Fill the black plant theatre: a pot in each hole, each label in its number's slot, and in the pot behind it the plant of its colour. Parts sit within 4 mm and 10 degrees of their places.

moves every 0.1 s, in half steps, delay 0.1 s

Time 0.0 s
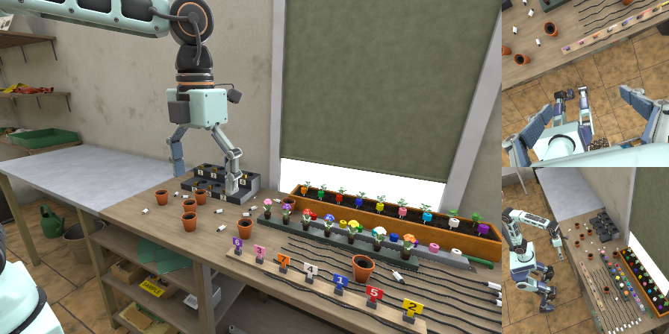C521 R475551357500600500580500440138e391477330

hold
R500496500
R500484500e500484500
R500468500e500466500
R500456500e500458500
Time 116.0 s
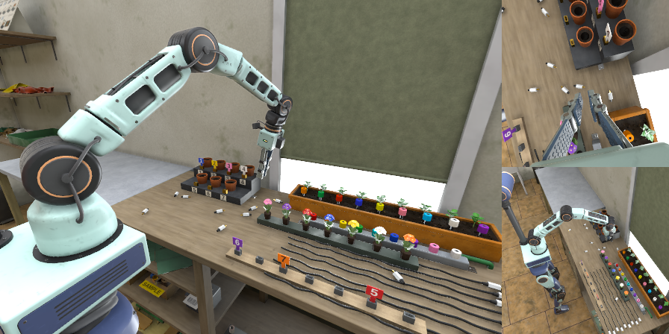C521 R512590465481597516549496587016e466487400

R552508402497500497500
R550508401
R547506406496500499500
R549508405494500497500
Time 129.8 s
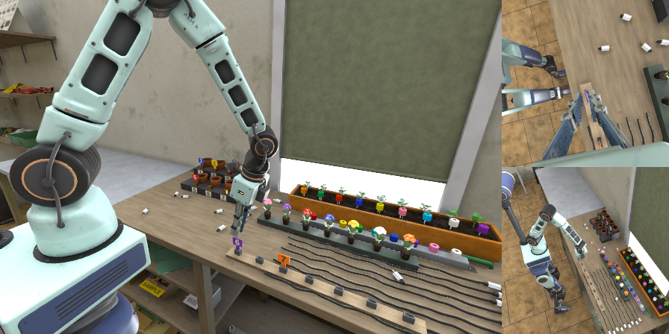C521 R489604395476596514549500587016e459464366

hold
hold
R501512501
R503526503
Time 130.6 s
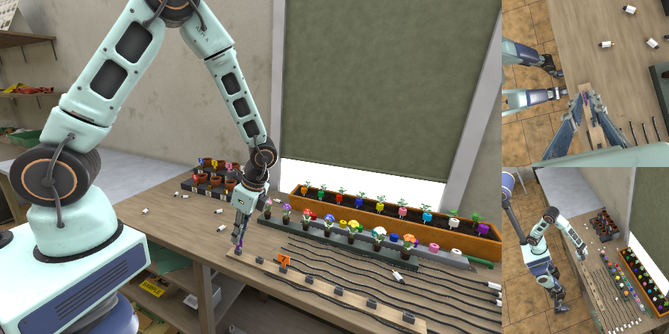C521 R489612396476596514549500587016e464468368

hold
hold
R500500500500500500484
hold
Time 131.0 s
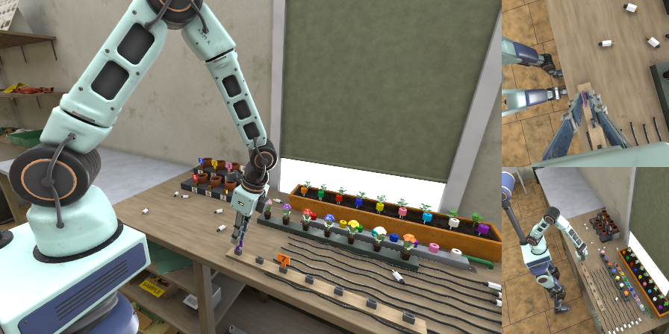C521 R489612396476596514549500587013e465468368

hold
hold
hold
hold
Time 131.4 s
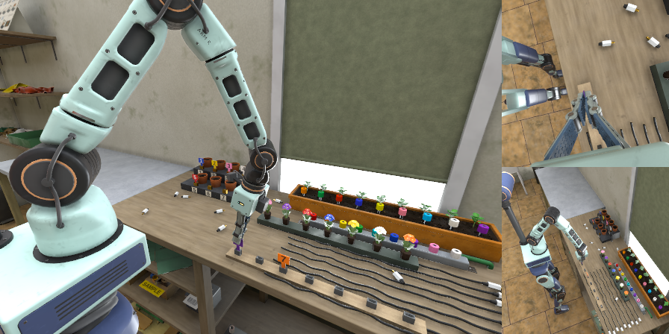C521 R489612396476596514549500587002e465468368

R500498500
R500486500
R500472500
R499460504
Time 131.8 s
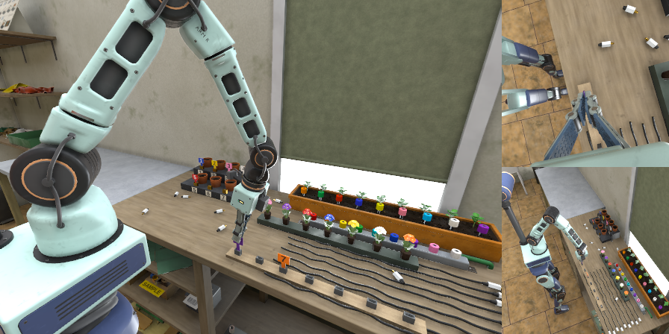C521 R489609396476596514549500587002e463467368

R493452516
R482456544
R472468574
R467480594
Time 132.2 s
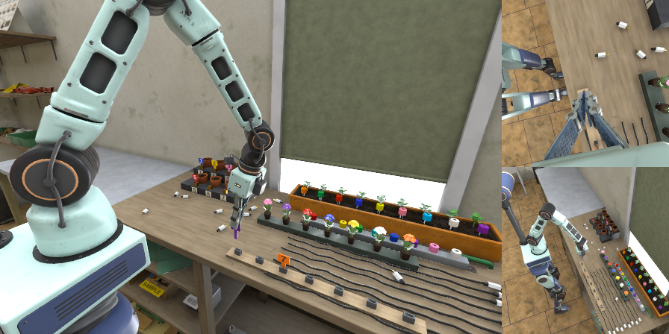C521 R486601403477596514549500587002e457463368

R464490599503500500500
R461494605
R463494604
R461492605503500500500e485510547
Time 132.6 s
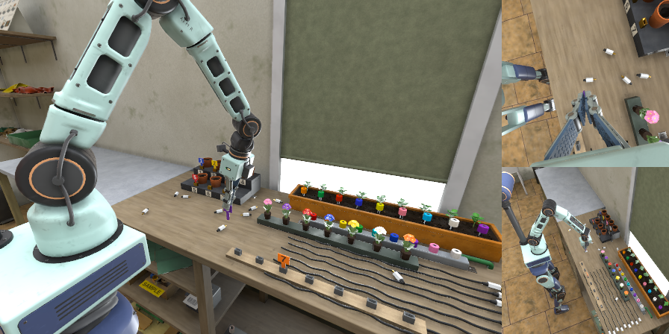C521 R479598425477596514549499587002e453463376

R461494605
R461494605
R463494604504500499500
R463494601
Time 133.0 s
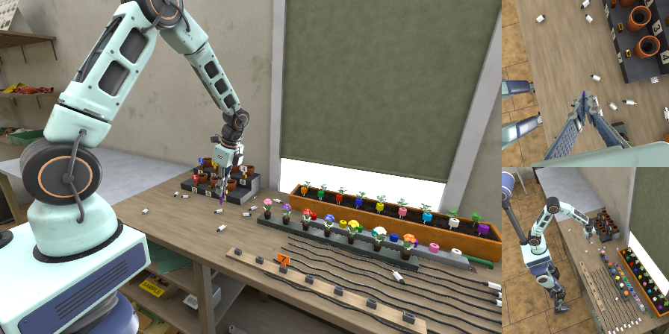C521 R469597451477596515549498587002e449467389

R463492604
R463494604
R461494605504502499500
R463494604
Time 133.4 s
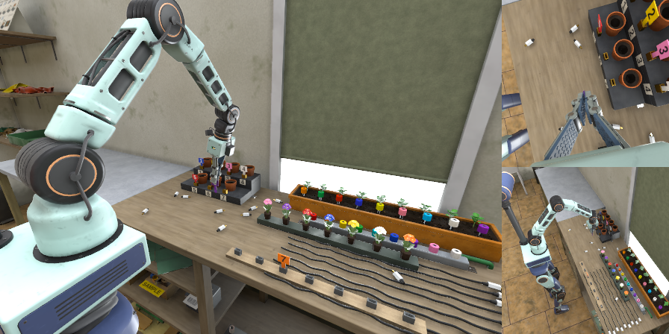C521 R461595474478596516549497587002e446473401

R463494601
R465502598503500500500
R468510587e479544552
R479520558e485536538
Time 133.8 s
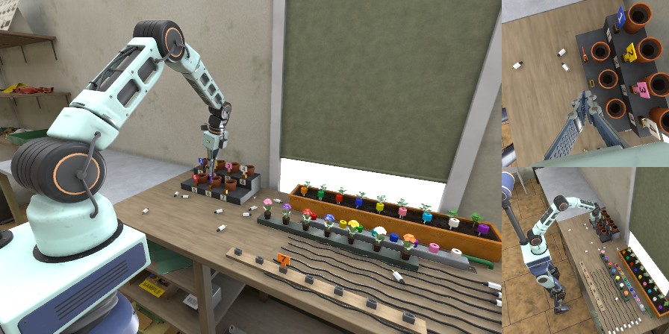C521 R453596496478596517549496587002e442483413

R488526533e496526524
R497520511
R500510503
hold
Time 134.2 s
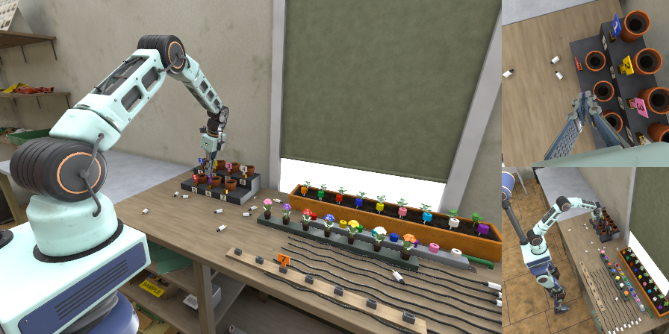C521 R452600500478596518549495587002e442487416

hold
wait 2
R499508499
R499516499
R499522499
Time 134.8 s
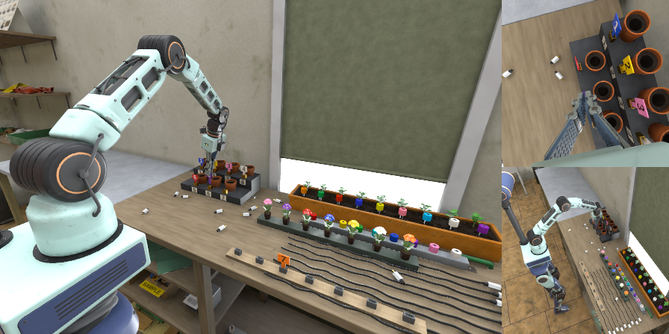C521 R451601500478596518549495587002e442487417

R500522500
R500520500
R501518501
R500512500
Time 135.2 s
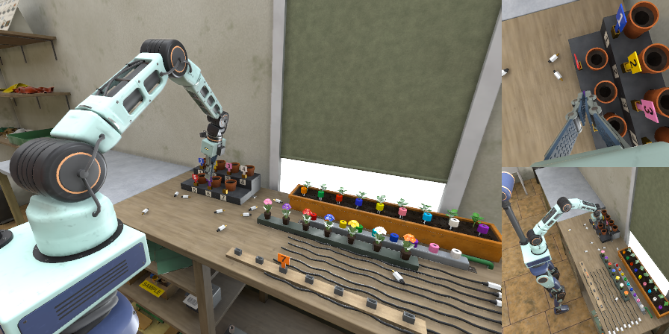C521 R451605500478596518549495587002e443489418

R500506500
hold
hold
hold
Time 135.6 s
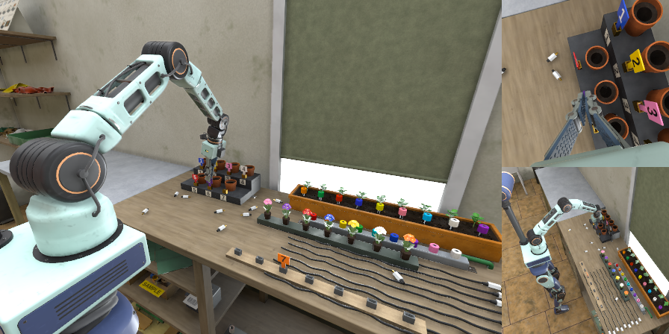C521 R451607500478596518549495587002e443490418

R501500499500500500510
hold
hold
hold
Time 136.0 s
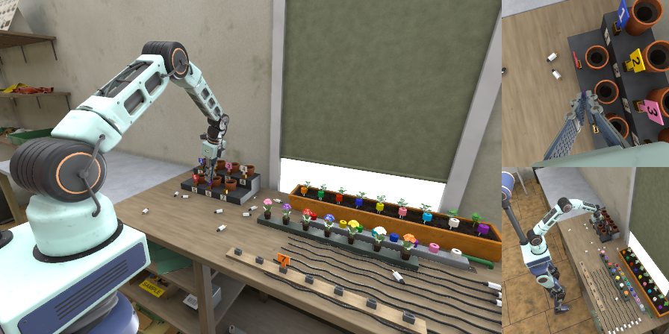C521 R451607500478596518549495587016e443490418

R499494501
R499480501
R506470489
R517464472
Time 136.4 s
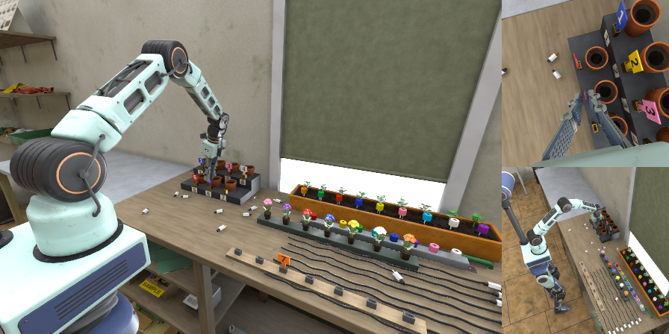C521 R451604500478596518549495587016e443488417

R531468449
R545480423
R553490406
R554496405
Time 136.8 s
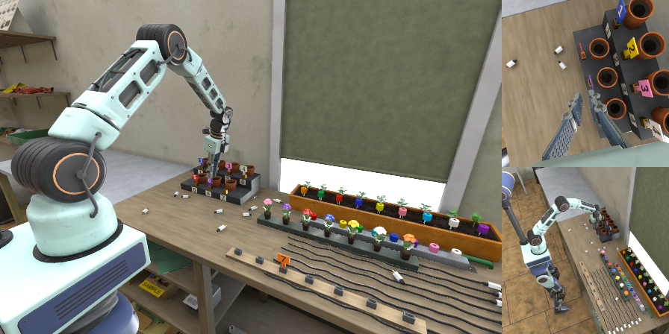C521 R459599486478596518550495587016e447478406

R554500405497500500500
R554500405
R557500405
R556500403496500501500e518482459
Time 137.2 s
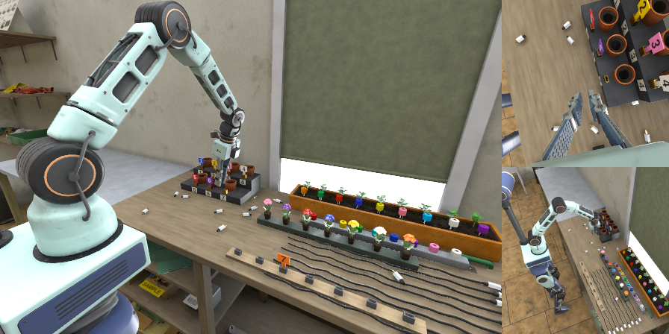C521 R471598465478596518550495587016e453472394

R554500405e515486462
R554500408
R557502402
R557500405497498500500
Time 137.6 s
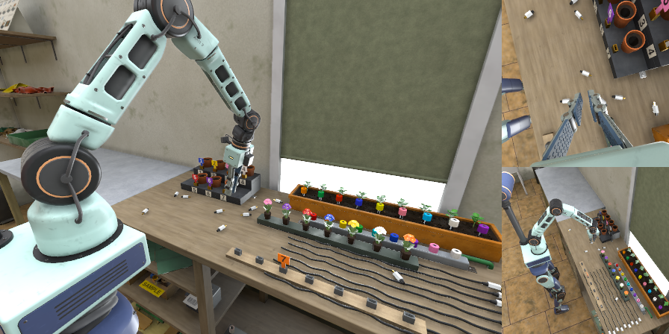C521 R483598443478596517550496587016e457469384

R554500408
R553500406
R556500403499500501500
R556500406
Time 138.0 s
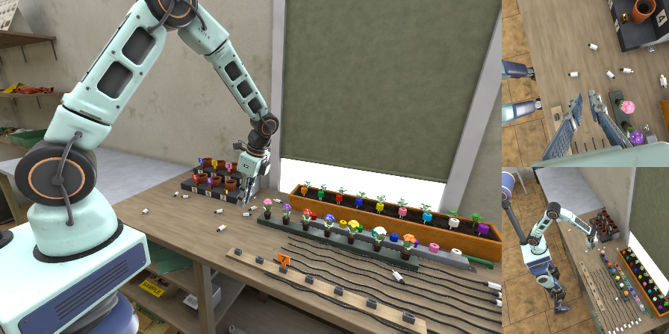C521 R494598425477596516549497587016e460468377

R557502405497500500500
R554502405497500500500
R556500403
R556500403497500500500e524510473
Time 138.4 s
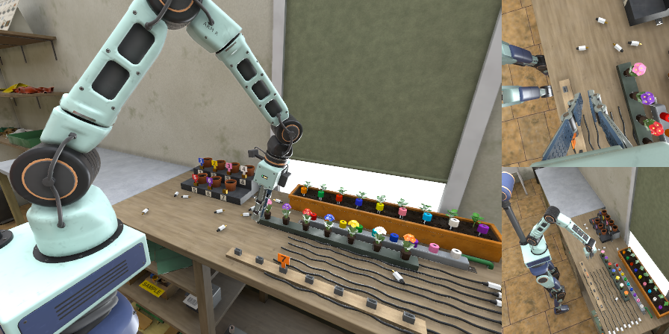C521 R507598401476596515549498587016e467469366

R554504408e525514477
R550512415
R539520432
R524526462
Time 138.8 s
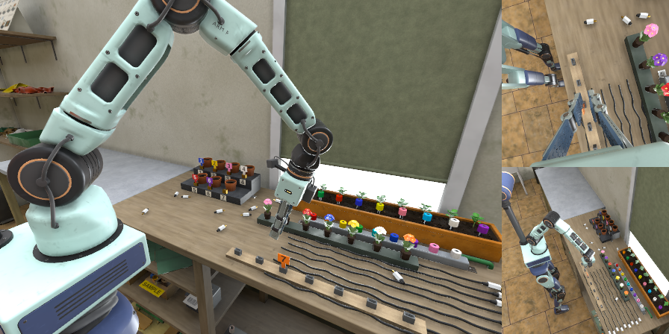C521 R519600381476596514549499587016e473473360

R510526484
R504516496
R500508500
hold
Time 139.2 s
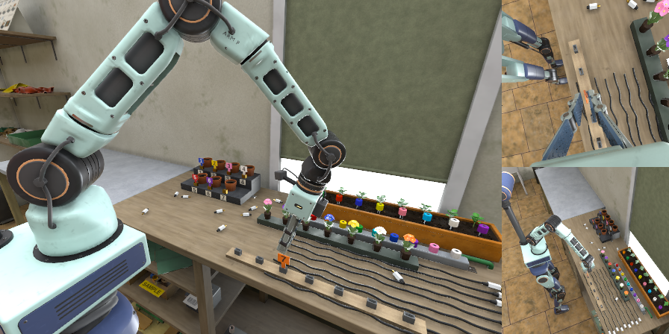C521 R521604377476596514549499587016e475475360

hold
hold
R500512500
R500526500
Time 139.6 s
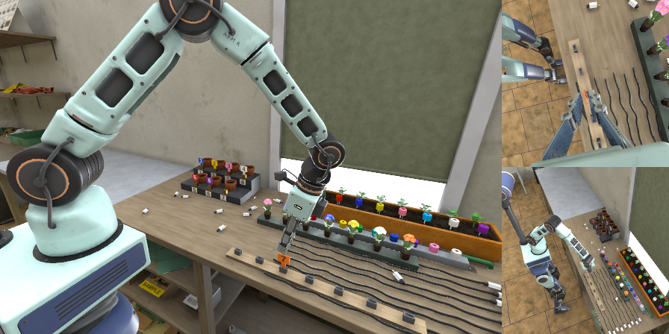C521 R521605378476596514549499587016e476475360

R501532499
R500532500
R500522500
R500510500
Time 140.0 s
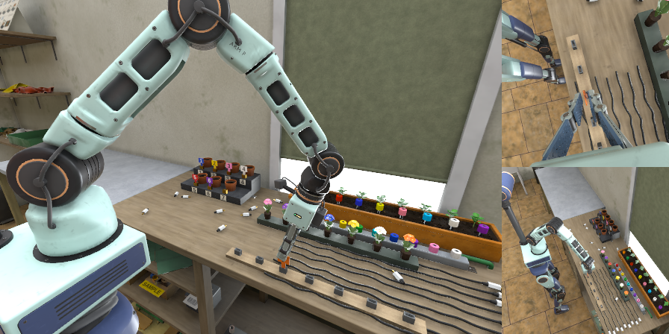C521 R521612377476596514549500587016e479479360

hold
hold
R500500500499500501484
hold
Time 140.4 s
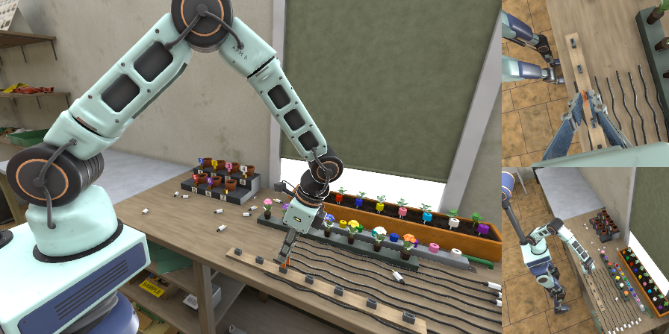C521 R521612377476596514549500587016e479479360

hold
hold
hold
hold
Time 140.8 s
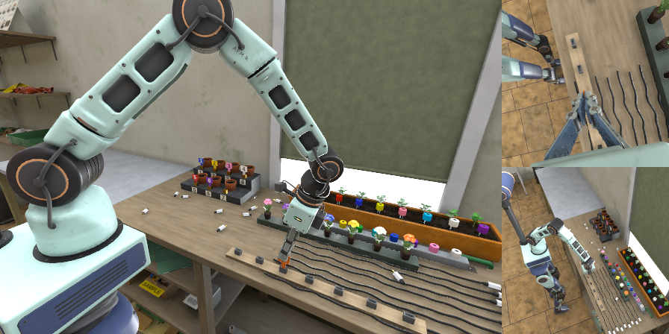C521 R521612377476596513549500587002e479479360

R500496500
R500486500
R499474501
R497460506
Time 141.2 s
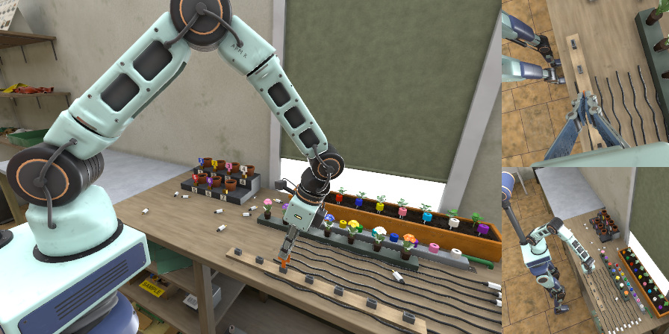C521 R521610377476596513549500587002e479478360

R492452514
R479456541
R467468571
R458482591500500500500
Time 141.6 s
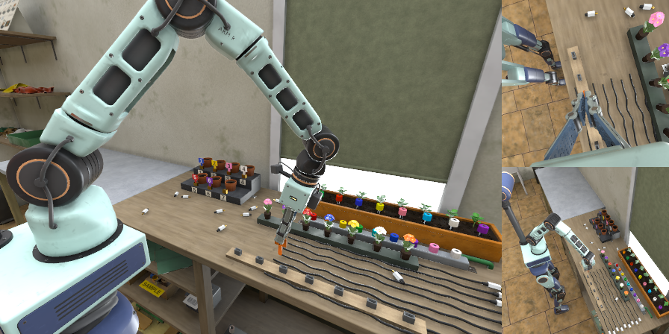C521 R517600386476596513549500587002e471472363

R454490598503500500500
R453492602
R453494599
R454494601503500500500e475496543
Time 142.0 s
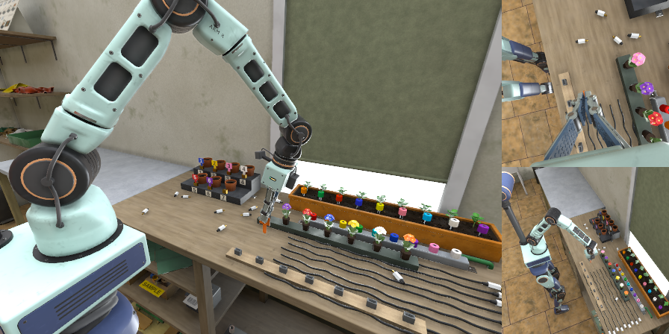C521 R508598406476596514549499587002e467470369

R454494601
R454494601501500499500
R454494601501500499500
R454494601
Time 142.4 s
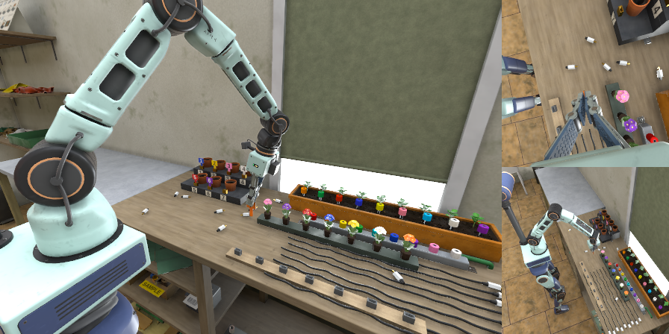C521 R497597431477596515549498587002e461470381

R456494599503500500500
R453496599504500499500
R451496601
R454494601
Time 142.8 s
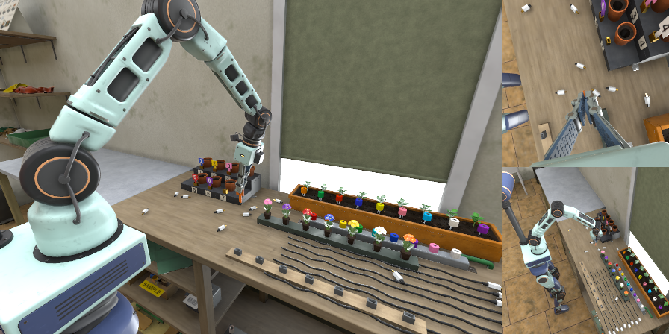C521 R487596453478596516549497587002e457472390

R453494602
R454494601503500500500
R453496599
R457502592e478530551
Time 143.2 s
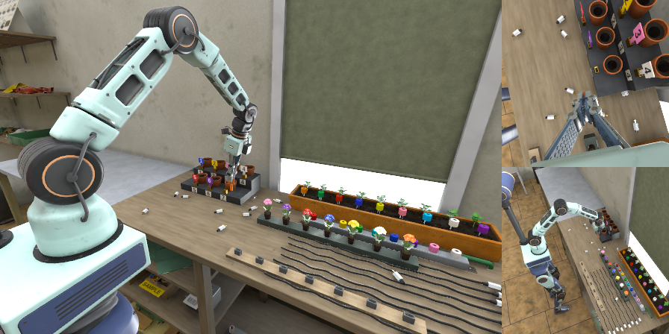C521 R476595476478596517549496587002e453478402

R464510582
R474520558503502500500
R488526530
R496520510
